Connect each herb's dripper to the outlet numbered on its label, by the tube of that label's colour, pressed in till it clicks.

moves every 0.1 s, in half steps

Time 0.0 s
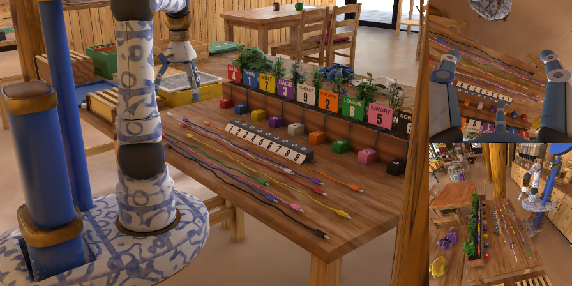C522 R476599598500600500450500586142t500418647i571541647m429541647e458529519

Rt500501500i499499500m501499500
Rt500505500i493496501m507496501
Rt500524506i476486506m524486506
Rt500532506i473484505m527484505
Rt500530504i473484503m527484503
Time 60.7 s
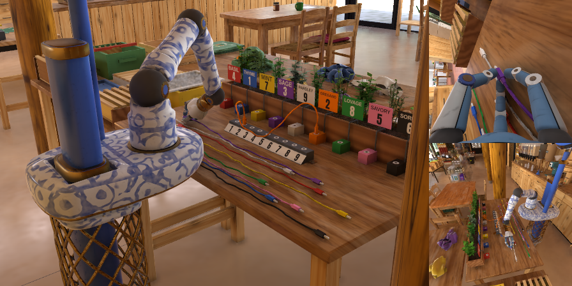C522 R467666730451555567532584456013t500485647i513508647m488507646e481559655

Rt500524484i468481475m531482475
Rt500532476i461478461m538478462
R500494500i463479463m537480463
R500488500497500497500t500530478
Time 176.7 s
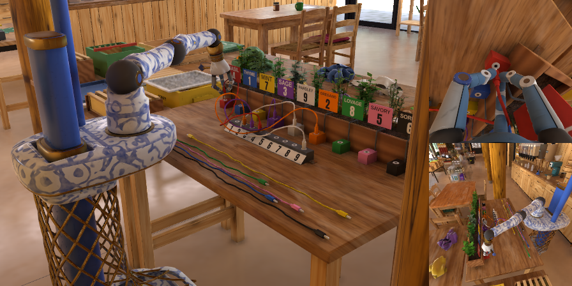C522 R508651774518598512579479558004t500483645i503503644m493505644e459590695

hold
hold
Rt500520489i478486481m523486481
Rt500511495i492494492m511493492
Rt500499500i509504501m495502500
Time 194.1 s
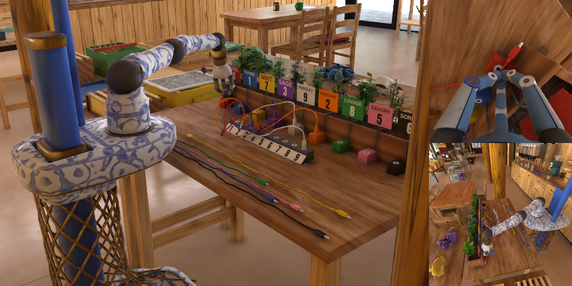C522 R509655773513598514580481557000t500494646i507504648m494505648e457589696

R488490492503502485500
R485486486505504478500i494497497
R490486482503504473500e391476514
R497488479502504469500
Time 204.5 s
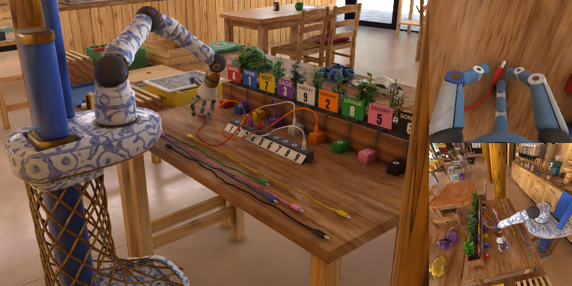C522 R481666743468591526587517546030t500467648i515511647m486509647e436561712

Rm499503501
R500498500m500503501
R500480500499506498500e489490499
R499462498497512497500m500501501e476478497
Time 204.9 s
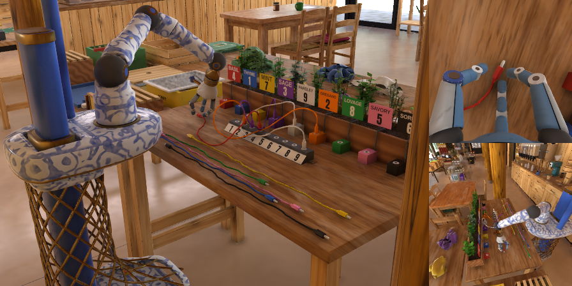C522 R481664743470592526589517543032t500465648i516511647m486512648e435560712

R496460498495520497500t500502500i500499500m499499500
R496468498495528497500t500503499i501499500m498498499
R496480498493532495500t500503499
R496488498492534494500t500503499i501499500m498499499
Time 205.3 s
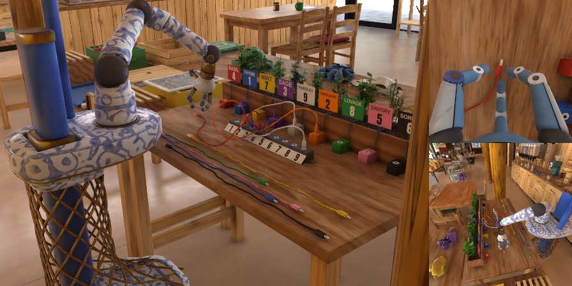C522 R481658743478594527596516523030t500468647i516510647m485510647e429555711

R493494498492536494500
R495496497492538497500e463494503
R495498497492536497500
R496498498490536498500
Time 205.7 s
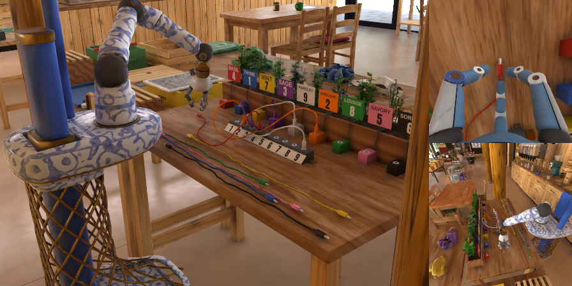C522 R480658742488596526599514496030t500470647i517510647m484510647e421553711

R494498500490536498500
R494498500490536498500
R495498497490536498500e463510506
R495498497490536498500
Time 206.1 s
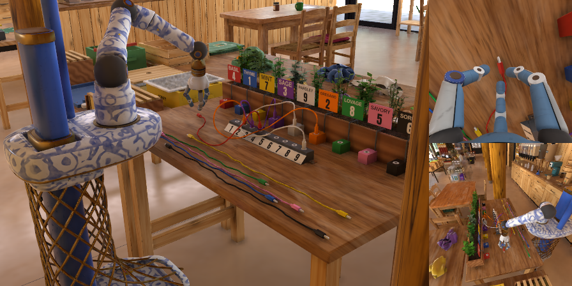C522 R479657742495598521594511469030t500470647i517510647m484510647e415553712

R494498500489536499500
R496498498490536501500
R496500498490538501500
R496500498491538502500
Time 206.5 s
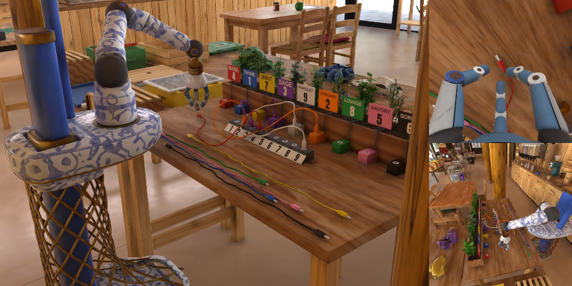C522 R478657742500599514582508443030t500470647i517510647m484510647e409556713

R494498500491536502500
R496498498490536504500e482518507
R496498498490536504500
R496498498493536504500
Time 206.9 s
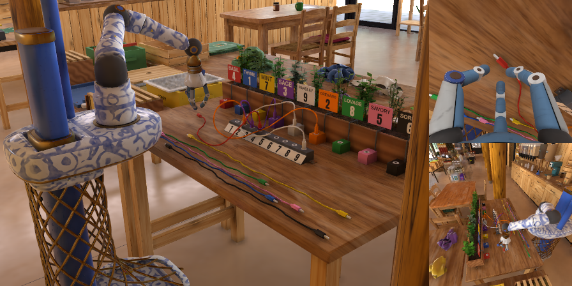C522 R477657741501600507564505424030t500470647i517510647m484510647e406559714

R496500498493532504500
R497498500494528505500
R500498500495522504500
R499498498497516503500
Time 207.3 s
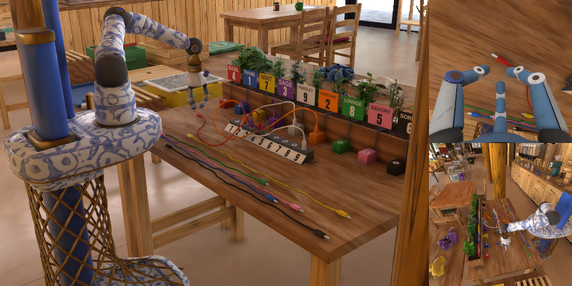C522 R477656741499600504549504413030t500470647i517510647m484510647e406561715

R499500498498508501500
hold
R500500500
R500500500500500500500e497508503
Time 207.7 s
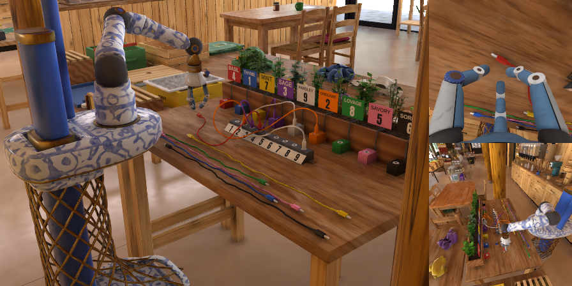C522 R476656741498600503546504411030t500470647i517510647m484510647e406561715

hold
hold
R505512503
R511528506500502500500
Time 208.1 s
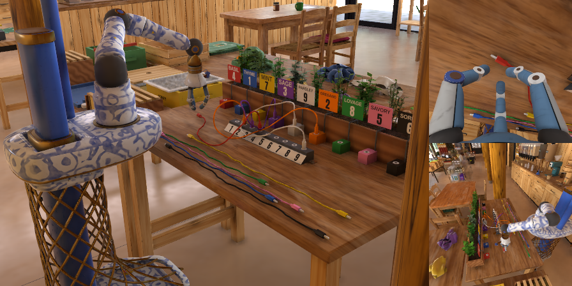C522 R477658741498600503546504411030t500470647i517510647m484510647e406563716

R514536507
R514534507
R507528505
R504520502
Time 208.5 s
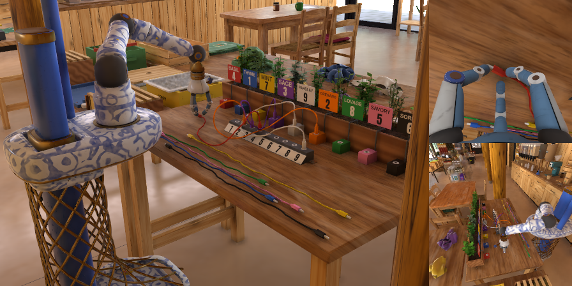C522 R479665742498600503545503411030t500470647i517510647m484510647e410568717

R500514500
R500512500
R499512498
R500510500t500501499
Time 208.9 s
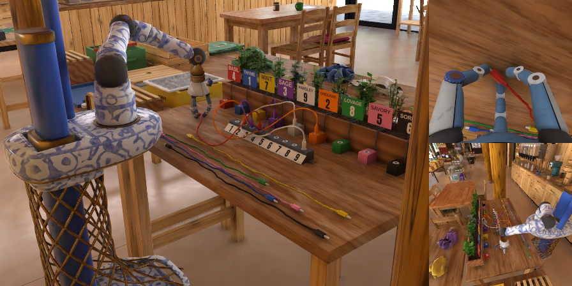C522 R479667742498600503545504411030t500470647i517510647m484510647e410569718

hold
R502504499
hold
Rt500501501m500499500
Ri497498500m503498500
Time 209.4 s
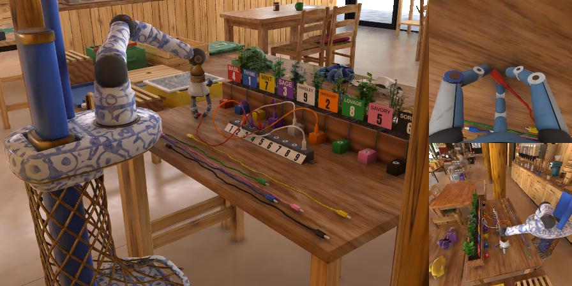C522 R479668743498600503545504411029t500470646i517510647m484510647e410569718

Rt500501502
hold
Ri497498500m503498500
hold
Rt500500499m503498500
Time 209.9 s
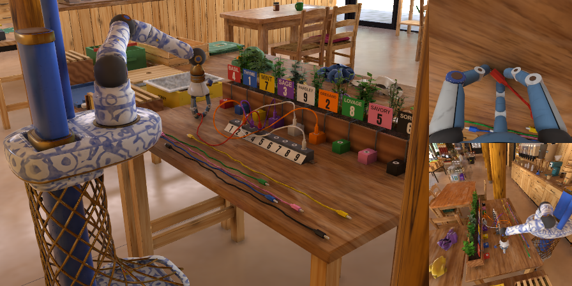C522 R479667742498600504545504411025t500470648i513507647m485508648e410569718

Rm504498500
Rt500498499m505497499
Rt500499498m506497498
Ri498500499
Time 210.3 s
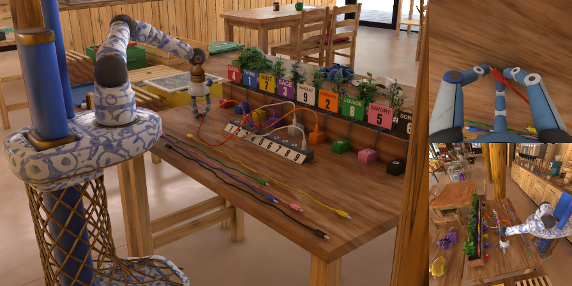C522 R479668742498600503545504411023t500469646i513507647m488506647e410569718

Rt500500499
Rt500501501i497500499
Rt500502502
R500502500501502502500i496500499
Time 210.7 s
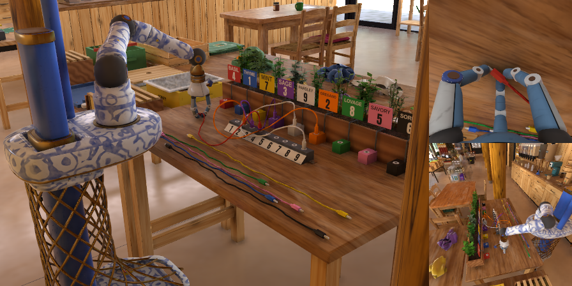C522 R479668742498600503545504411021t500469645i512507647m490506647e410569718

R502502499514502507500t500503502e514490498
R503500495525500513500i496499499
R505500493532500515500i497498499
R505500493534500518500t500498499i501499500
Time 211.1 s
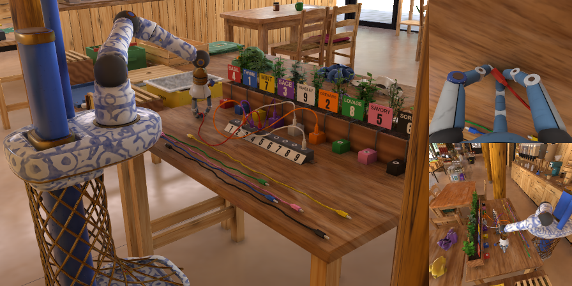C522 R479667742491598518544520413019t500471648i511507646m489505647e416564717

R503498495534500518500t500496498i502500500
R503498495534500518500i503500501
R503498495533500517500t500499499i503501501e558494487
R503498495533500517500t500501500i501501501
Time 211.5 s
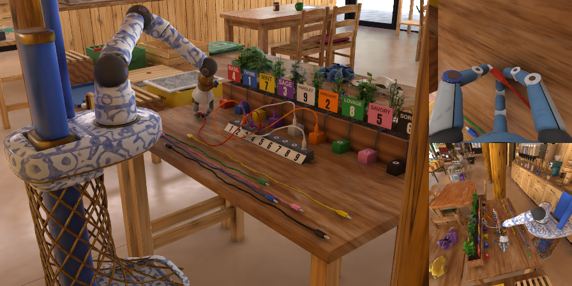C522 R480667742479589541540546421022t500468646i514507647m491505646e429560713

R503498495534500518500i499501500
R503498495534500518500i497501500
R503500495534500518500i497500499e565522486
R502500493534500518500i498499499
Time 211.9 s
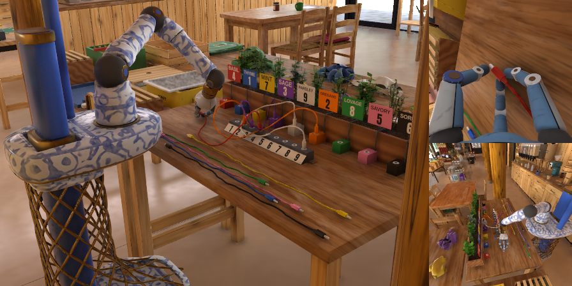C522 R480666741469573561533569435021t500469646i513508647m491505646e442563710

R503500495533500517500i497498498
R503500495530500516500i497497498
R502500496520500511500
Ri497498499
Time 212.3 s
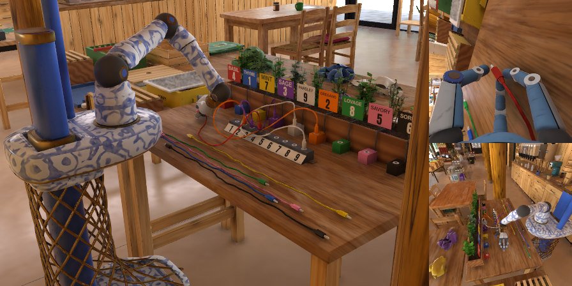C522 R480666741462555575525583451019t500469646i511506646m491505646e454568707

Ri499500500
R500500500i501501501
hold
Ri502501501
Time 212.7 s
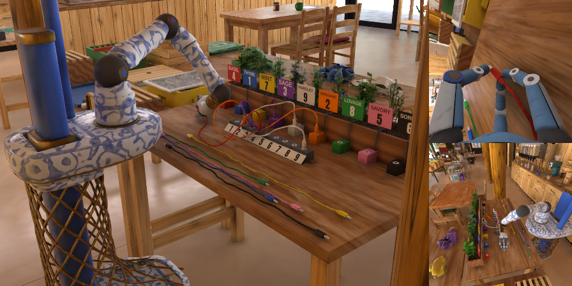C522 R480666741462554575524584451019t500469646i510506646m492505646e454568707

hold
hold
hold
Ri503502500m497502500
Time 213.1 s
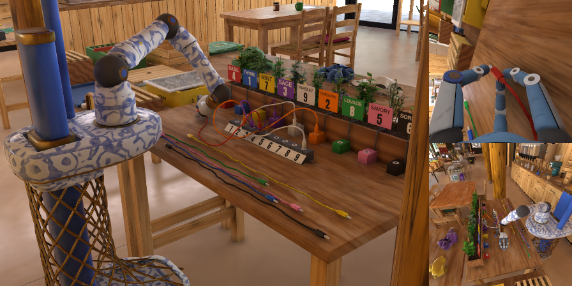C522 R480666741462555575524584451019t500469646i512506647m492505646e454568707

hold
Ri503502500
Ri503502500m497502500
Rm496502500
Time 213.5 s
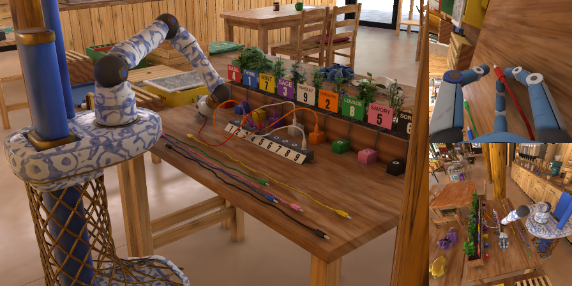C522 R480666741462555575524584451025t500469646i515509647m489507646e454568707

hold
Rm496502501
Rm497502501
hold
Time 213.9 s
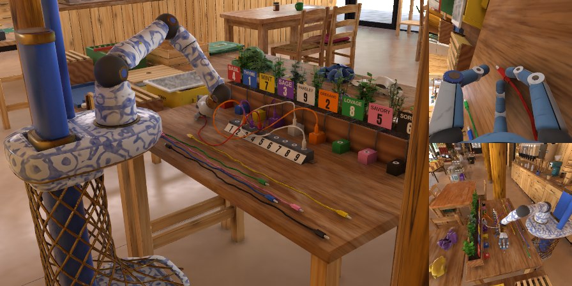C522 R480666741462555575524584451029t500469646i516509647m484509647e454568707

Rt500501500
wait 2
R498496501495500497500
R497494500486500493500
R496490501481500490500e458474513
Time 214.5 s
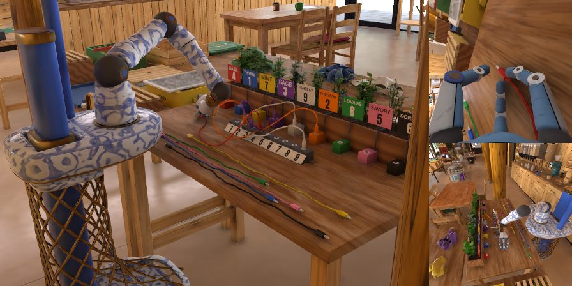C522 R480665741463559572526581448029t500470646i516509647m484510647e452566707

R496488501477500488500e449472515
R494486502473500487500e441470514
R491486502470500484500
R493486504469500482500
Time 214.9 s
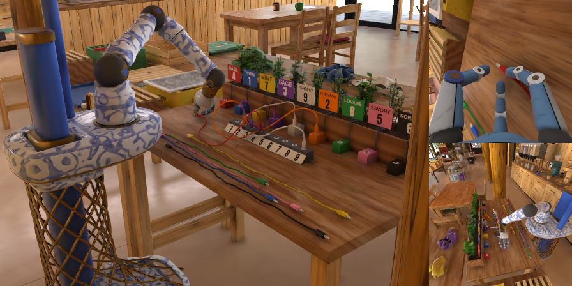C522 R479663741470574560533567433029t500470646i516510647m484510647e440560710

R493486504467500483500
R493486504468500485500
R493484504468500485500
R494484502467500483500e433496508
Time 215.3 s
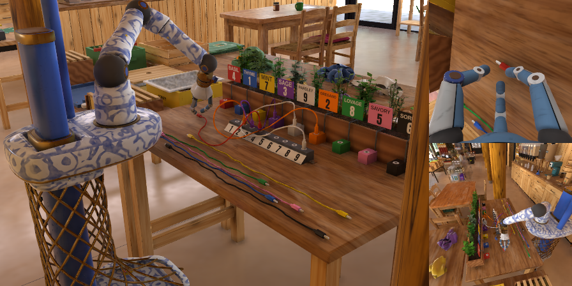C522 R478661741479589541540546420029t500470646i516510647m484510647e426555711

R493486504469500482500e434504509
R493488504469500482500e437510510
R493488504470500484500e443516510
R494488502471500485500
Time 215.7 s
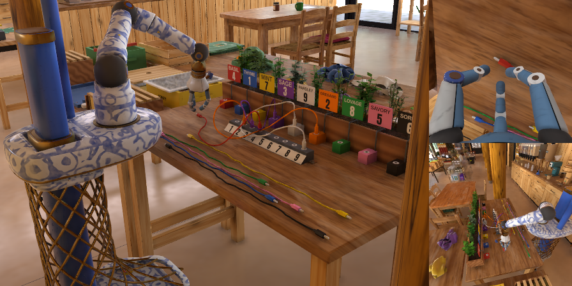C522 R477658741491598519544521413029t500470646i516510647m484510647e413556713

R494490502475500487500
R497492503481500490500
R497494503486500493500
R497496500492500497500
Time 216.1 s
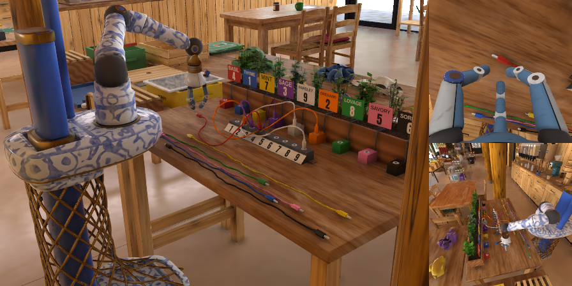C522 R476656741498600504545505411029t500470646i516510647m484510647e407560715

hold
R500500500
hold
R501502502500498500500
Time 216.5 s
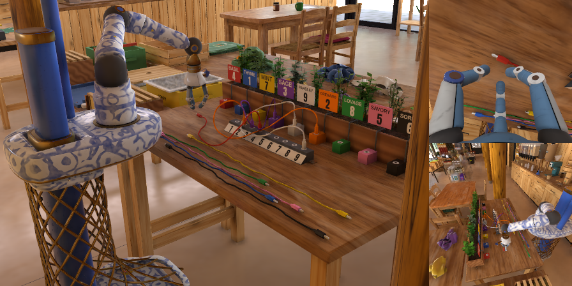C522 R476656741499600503545503411029t500470646i516510647m484510647e406560715

R507514502500496500500
R512530505500492500500
R517536507500490500500
R517534507500492500500
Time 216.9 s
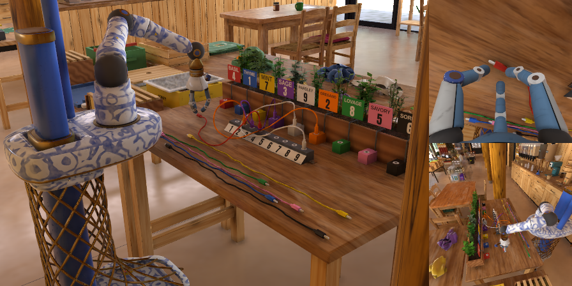C522 R478662742498600503550503413029t500470646i516510647m484510647e409563716

R511528504
R504522502502498499500e505518506
R500516500e498514504
R499512498
